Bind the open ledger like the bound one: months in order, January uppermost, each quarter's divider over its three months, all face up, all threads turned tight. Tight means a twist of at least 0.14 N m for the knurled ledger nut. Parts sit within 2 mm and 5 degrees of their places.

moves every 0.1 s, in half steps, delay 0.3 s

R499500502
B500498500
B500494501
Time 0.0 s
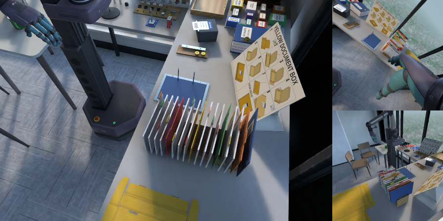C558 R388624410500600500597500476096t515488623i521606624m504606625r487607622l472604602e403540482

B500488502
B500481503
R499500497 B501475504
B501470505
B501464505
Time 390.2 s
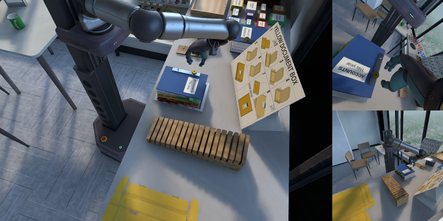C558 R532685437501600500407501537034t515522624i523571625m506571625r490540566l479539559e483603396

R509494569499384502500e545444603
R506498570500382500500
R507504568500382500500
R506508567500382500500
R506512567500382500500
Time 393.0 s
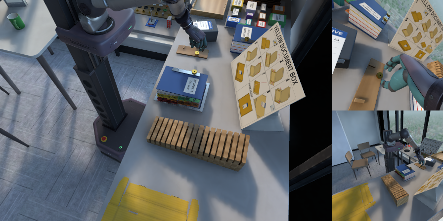C558 R538704484500600499591499458034t515522624i523571625m506571625r490540566l479539559e501593429

R498500499
R500514500502502501500
R501528503
R502540504e514540504
R502544504
R499542502
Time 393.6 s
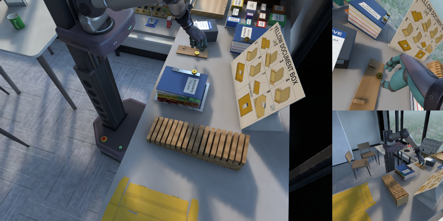C558 R539704484500600500591499458034t515522624i523571625m506571625r490540566l479539559e501593429

R497532501
R497520501
hold
hold
hold
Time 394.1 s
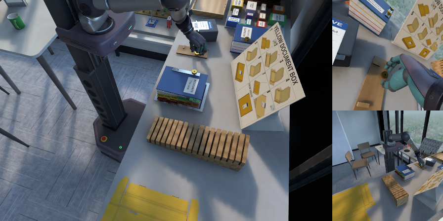C558 R540713485500600500591500458034t515522624i523571625m506571625r490540566l479539559e504600430

hold
Rt500511500i500490500m500490500
Rt501510498i500496499m500497499r500500499
Rt500503500i500497500m500497500r499500500
Rt500500501i500496500m500496500
Rt500497501i500497501m500497501r500500501
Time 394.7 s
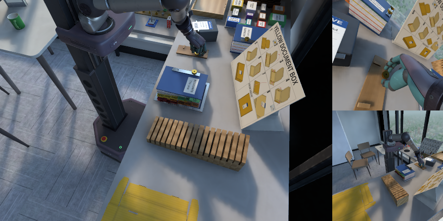C558 R540714485500600500591500458024t515527625i524566625m507566625r490540566l479539559e504602430

Rt500498500i500496500m500496500
Rt501515496i499495498m499496498r500500499l500501499
Rt502526491i498490496m499491495r500500497l501500497
Rt502523492i499492497l501501497
Rt502520493i499490497m500489496r500500497
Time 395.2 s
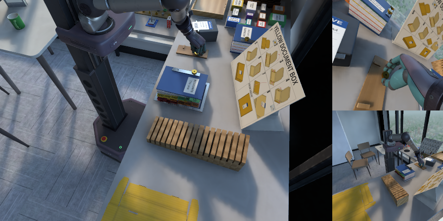C558 R540714485500600500591500458020t515527625i524562625m506563625r490540566l479539559e504602430

Rr500500497l501500498
Rr500500497l500500498
Rr500500497l500500498
Rt501518494m499490496r500501497l500500498
R497492498i498491497l500501498
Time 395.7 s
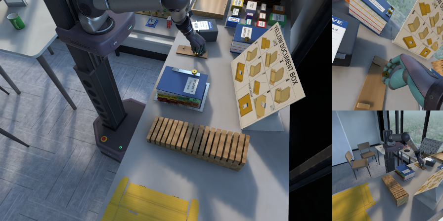C558 R540714485500600500591500458016t515532624i524562625m506563625r490540562l479540556e504602430

R497482498t501517495r500501498l500501498
R495464497r500501498
R491444495l500501499
R486422489
R477406481500498500500i499492497m500491496r499501499l500501499e460424466
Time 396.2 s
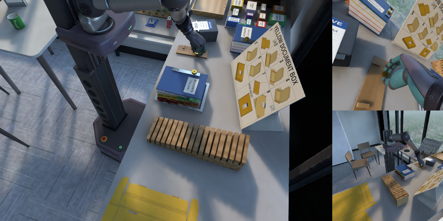C558 R540712485500600500591500458016t515531624i523562625m506563625r490541558l478541552e504601430

R466398465500496500500
R456400449500494500500
R449410431500494500500
R443422418500494500500e408414431
R439438405499494502500e399422428
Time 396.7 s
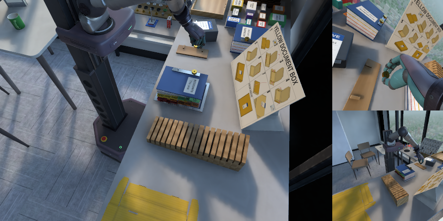C558 R537698482500600500591500458016t515531624i523561625m506563625r490542556l478542551e498588426

R436452399e392432428
R435468392499494502500e388440433
R435482389500494500500e386450437
R438496387500494500500e390464439
R440510388e399482440
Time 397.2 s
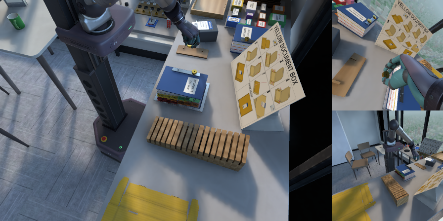C558 R525682464500600500593500462016t515531624i523561625m506563625r490542556l478542551e480571412

R447518399500496500500e413496444
R457524414e430508450
R470522439
R482514465
hold
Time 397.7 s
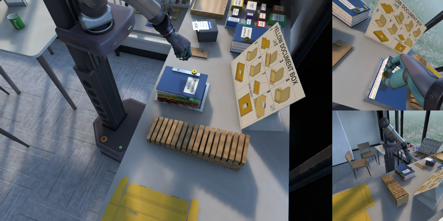C558 R513683442500600500594500466016t515531624i523561624m506563625r490542556l478542551e458565400

hold
hold
hold
R499510502
R501520503
R501528503
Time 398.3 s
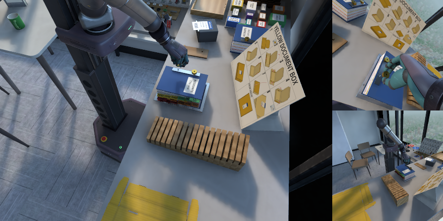C558 R511685436500600500594500466016t515531624i523561624m506563625r490542556l478542551e452566395

R501528503500500500500
R499524502
R499520502
R497516501
R497512501
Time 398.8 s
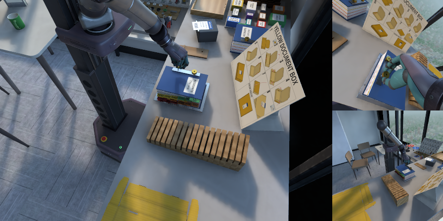C558 R511689436500600500594500466016t515531624i523561624m506563625r490542556l478542551e455570393

hold
hold
Rt500518494i499493498r500501500
hold
hold
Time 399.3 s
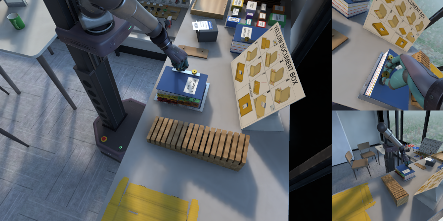C558 R511693436500600500594500466016t515531624i523561625m506563625r490542556l478542551e458574391

R498500499500516500500t501521493i499491497m500490496e511512497
R498500499500536500500
R498500499500570500500t501521492i498491497
R498500499500600500500e585542529
R498500499499622502500
R497500498497634501500e594558537
R497500498497638501500t503523492
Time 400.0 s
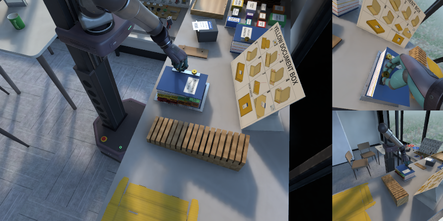C558 R511693436500600500590500456016t514531624i524561624m506563625r490543556l478542551e461576392

R496500500497638501500t503524492
R496500500499638502500t503524491e552558518
R496500500499638502500
R496500500499640502500
R494500501499640502500e512548489
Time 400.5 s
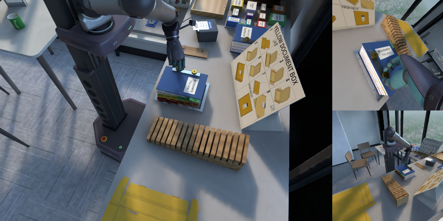C558 R511693436501600501526501403016t513530624i523560624m506562624r490543556l478542551e478587398

R494500501501640503500
R496500500502640501500t504523492
R496500500502640501500
R496500500500640500500e462528455
R496500500500638500500
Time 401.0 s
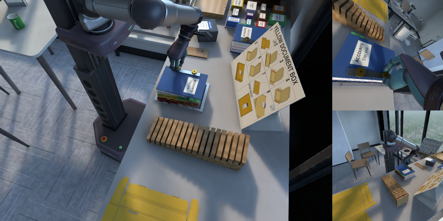C558 R511693436500600500428500430016t514531624i523561624m506563625r490543556l478542551e483596398

R497500501500638500500
R497500501502640501500
R497500501502640501500e410508437
R497500501502640501500t502522493
R497500501500640500500
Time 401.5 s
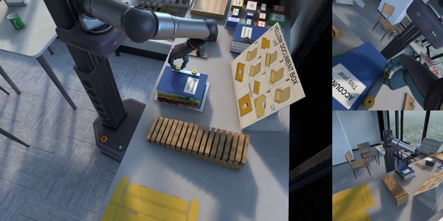C558 R511693436500600499402500518016t515531624i523561624m506562624r490543556l478542551e476601390

R499500502501640498500
R499500502501640498500e380480459
R499500502501640498500i499493498e379474467
R499500502501634498500
R500500500501598498500t503521493m500491496
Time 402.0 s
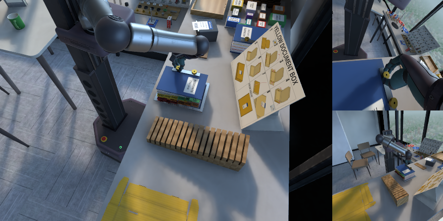C558 R511693436499600499459500591016t514530624i523561624m506562624r490543556l478542551e457599379

R500498500501556498500t503520493
R500500500i499494498
hold
hold
hold
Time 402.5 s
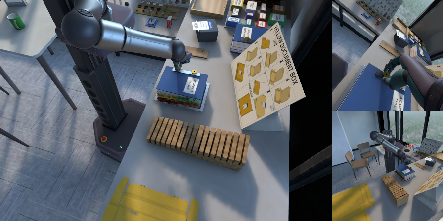C558 R511693436499600500535500594016t514531624i523561625m507563625r490543556l478542551e440592376

Rt502515495i499494498m499493497
R499500502500496500500t501505499i500498499m500497499
R499500502500482500500t500499500i500501500m500501500
R499502502500462500500t500497500i500503500m500503500
R499502502500424500500t500496500i500505500m500505500
R499500502500390500500t500495500i500506500m500505500r500498503l501498502
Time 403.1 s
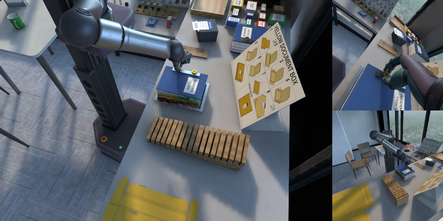C558 R511693436500600500537500593017t514531624i524562625m507563625r490543556l478542551e439592376

R499498502501366498500r500497504l500499503
R499498502500356500500t501498500r500498506l501498506
R497498501500352500500l500499504
R497498501500350500500l500500502
R499498502501350503500r500500502l500500502
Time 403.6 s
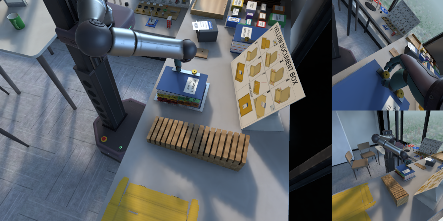C558 R511693436500600500485500599029t514525624i524568625m507569625r490541559l478540553e449601375

R499498502499348502500i500500501r500500502e602506563
R500498500499348502500r500500502
R500496500499348502500r500500502l501500501
R498496499497350501500l501500501
R497496501498350499500
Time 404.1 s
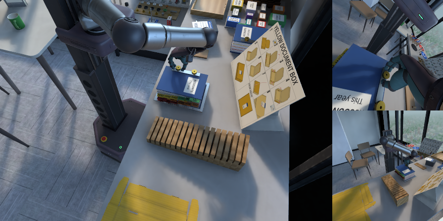C558 R511693436500600501407500538030t515524624i524569625m507570625r490540564l478539558e471605385

R497498501498350499500e528466538
R497498501500350500500
R499498502500350500500
R499498502500350500500e483452504
R497498501498350499500
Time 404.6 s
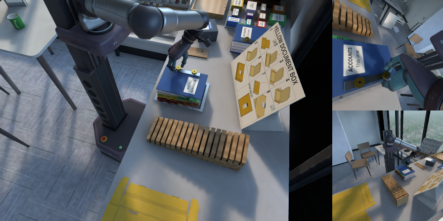C558 R511693436500600501421501439030t515524624i524569626m507570625r490540566l479539559e482600395

R497498501498350499500e451446481
R497496501498350499500
R496498502500350500500e409440460
R494498501500350500500
R493498503500356500500e379444456
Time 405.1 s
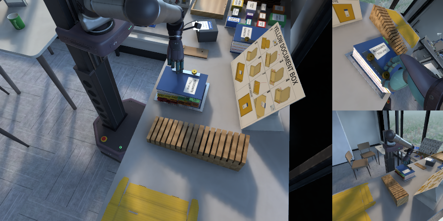C558 R511693436500600501514501401030t515524624i524569626m507570625r490540566l479539559e478590396

R492496502499396497500
R493496500499440497500
hold
hold
hold
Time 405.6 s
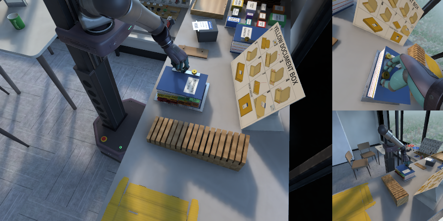C558 R511693436499600500590501456030t515524624i524569626m507570625r490540566l479539559e459579389

hold
R498500499502502501500t500505500i500493500m500496501
R498500499502506501500
R498498499500520500500t500505500i500493499m500495500
R498498499500540500500t500504500m500494500
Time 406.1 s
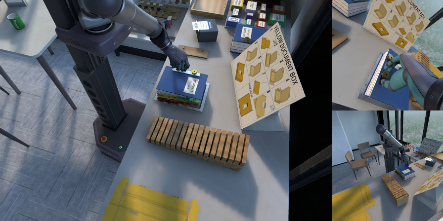C558 R511693436500600500594500466030t515524624i524569626m507570625r490540566l479539559e456578388

R498498499500576500500t499500500m500499500e567532518
R500498500500608500500t501511497i499493498m499496498r500500499l500500499
R497500501499632502500t503520493i498489497m499492496r500500497l500500497e606560537
R497500501497644501500t504525491i498488496m499490495
R497498501496648502500t505526490r500500497l501501497e587564538
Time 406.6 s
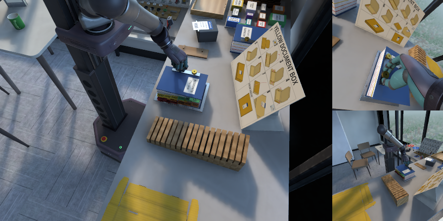C558 R511693436500600501586501448020t515528625i524562625m507563626r490540566l479539559e460580389

R497498501496650502500t506528489i497486495m500491496r500500497
R496498500498650503500t506526491i497487496m500492497l501501498e547562515
R496498500499652502500t506524491i497488496r500500497l500500498
R496498500499652502500t506522492i498489496m500493497l500500498
R497498501499652502500t505519494i498490497m500494498r500501497l500500498e498548480
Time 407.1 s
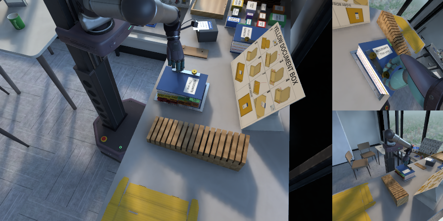C558 R511693436500600501507501400015t513530624i524560625m506560624r490540562l479540555e479592396

R498498499499650502500t505517495i498491497m500496499l500501498
R498498499500650500500t504515496i498491497r500501498
R497498498502650501500t504513496i498492497m500496498r500501498l500501499e452534449
R498498499502652501500t503513497m500497499
R499498497502652501500t503512497r500501499
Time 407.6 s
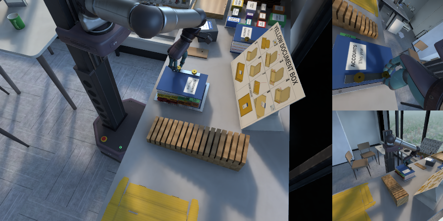C558 R511693436500600500417500444016t515530624i524561626m506561624r490541558l479541552e482602395

R499498497500652500500t503515496m500497499r500502499
R499498497500652500500t504516495i499491497
R498498496500652500500e383498439
R498498496500652500500m500496498
R497498498500652500500
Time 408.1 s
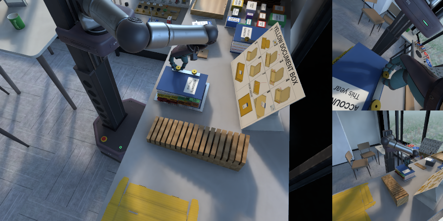C558 R511693436500600500410500543016t515530624i524561625m506561625r490542556l478542551e470606384

R497498498501652498500
R497498498501644498500t504516495i498491497m500495498
R497498498501606498500
Rt505516495i498490497
R497498498501526498500
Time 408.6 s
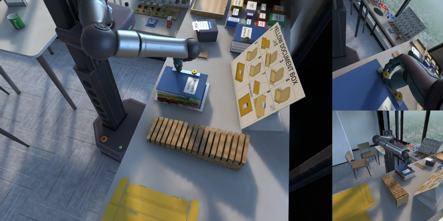C558 R511693436499600499482501598016t515530624i524561625m506561624r490543555l478542551e447602375

hold
hold
hold
Rt504511497i498492498m500496498
R496500500499494497500t501504499i499497499m500498499
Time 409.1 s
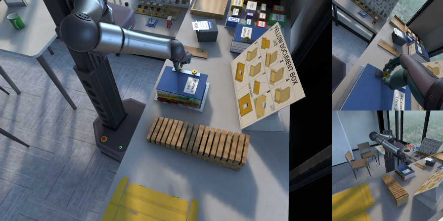C558 R511693436499600501538500593016t515531624i525561626m506561625r490543555l478542551e438595375

R496500500499480497500t500499500i500501500m500501500
R497500501498460499500t500497500i500503500m500503500
R497500501498424499500t500495500i500505500m500505500
R497500501498390499500t501494500i500507499m500506500r500498504l501498502
R500500500501366498500t500497500i499505499m500505500l501497503
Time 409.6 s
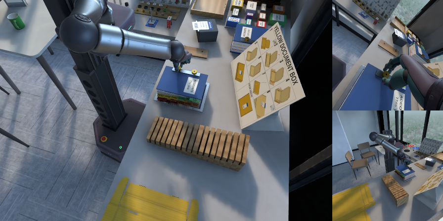C558 R511693436500600501533499594019t514529624i525563626m506563625r490543555l478542551e438595374

R500500500501354498500m500502500r500498507l500498505
R500498500500350500500i499500500r500500504
R498498499500348500500r500500502l500500503
R500498500500348500500r500500502
R500498500500348500500l501500502
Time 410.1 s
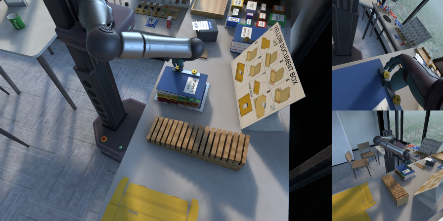C558 R511693436500600500456500590030t515524624i524570625m506570625r490541562l478539555e452605376

R500498500499350502500r500500502e591492566
R500498500497350501500r500500502l500500502
R500498500498348499500
R500498500498348499500r500499501e547448557
R500498500498348499500
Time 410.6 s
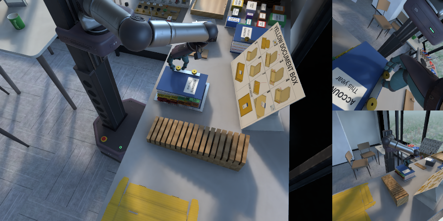C558 R511693436500600501400500507030t515524624i523569625m506569625r490541565l479539558e474606387

R497498501498350499500
R497498501500350500500
R497496501499350502500
R497496501500350500500
R497498501498350499500e449442483
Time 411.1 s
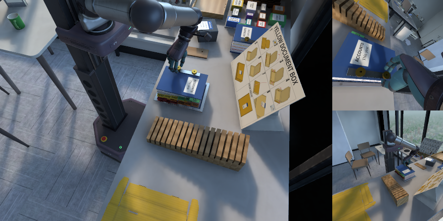C558 R511693436501600501444501417030t515524624i523569625m506569625r490540566l478539560e483597397

R496498502498350499500
R494498501498350499500e411442461
R494496501500350500500
R494496501501356498500e379446456
R492498502501396498500
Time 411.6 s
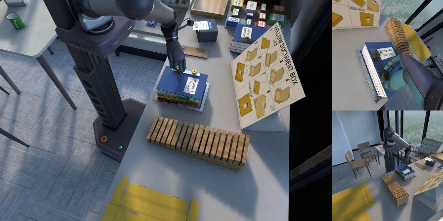C558 R512693435500600500544501410030t515524624i523569625m506569625r490540566l478539560e476586397

R493498500501440498500
hold
hold
hold
hold
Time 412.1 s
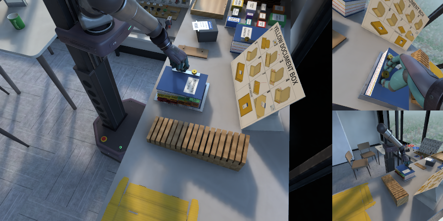C558 R511693436500600500594501465030t515524624i523569625m506569625r490540566l478539560e458576390

R497498501500502500500t500504500i500496500m500496500
R497498501498506499500
R497498501498518499500t500504500i500496500m500496500
R499500502500538500500t500504500i500496500m500496500
R499500502500576500500i500496500m500496500e567532518
R500500500500610500500t500499500i501500500m500499500
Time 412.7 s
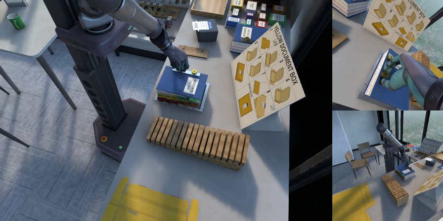C558 R511693436500600501594500466026t515526624i523567625m506567625r490540566l478539560e457576390

R498500499499634502500t503514496i499495498m500496498r500500499l500500499e604560536
R497498501499644502500t504528490i498488496m500490495r500500497l501500497
R496498502497650501500t506536485i498485495m499487494e587566535
R497498501496652502500t506533486r500500497l501501497
R497498501498652503500i498486495m500488495r500500497
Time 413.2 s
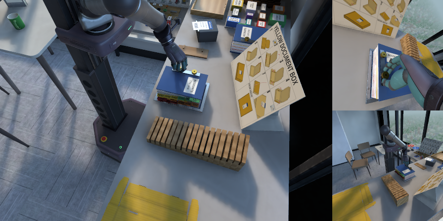C558 R511693435500600501564501423019t513528624i524562625m506562624r491540566l478539559e469582393

R498498499499652502500t508529488i497487495m500489495l500500498e530556505
R498498499499652502500t508526490i497489496m500490496r500500497l500500498
R498498499499652502500t508523492i498490496m500491496l500500498
R498498499499652502500t507521493i499491497m500492497r499500497l500501498e486542470
R499498497500652500500t506519494i499491497m500493497r499501498l500501498
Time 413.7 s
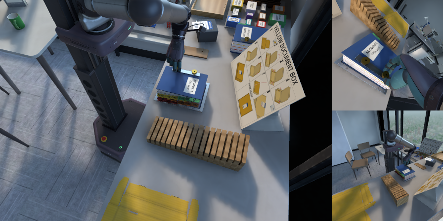C558 R511693436500600501476501403014t511531623i524560625m506561624r491540561l479540555e482594398

R499498497500652500500t505518495i498492498m499494498
R498498496500652500500t505517495r500501499l500501499e440526442
R498498496502652501500m500494498r500501499l500501499
R498498496502652501500t505517495
R498498496502652501500t504516495i499492497m500495498r500502499
